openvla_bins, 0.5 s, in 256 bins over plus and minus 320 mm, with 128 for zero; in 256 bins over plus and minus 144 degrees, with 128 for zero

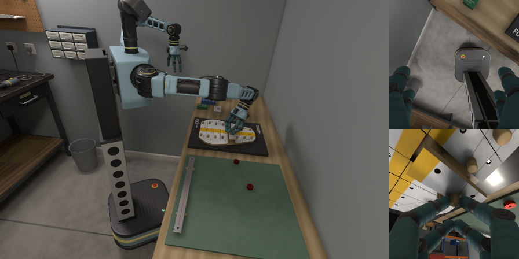R 188 6 1112, -46 87 16, 61 45 -65, 9, tips 19 -11 131, 19 14 131, -19 6 131, -19 -7 131. L -131 -402 1340, -5 84 53, 40 51 -76, 112, tips 19 66 131, 19 -66 131, -19 -66 131, -19 66 131. Base. Camera 678, 5 -84 -54

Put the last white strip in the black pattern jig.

127 134 131 130 129 127 0 128 128 128 128 128 128 128 128 128 128 128 128 128 128 128 128 128 128 255 128 128 128 128 128 128 128 128 128 128 128 128 128 128 128
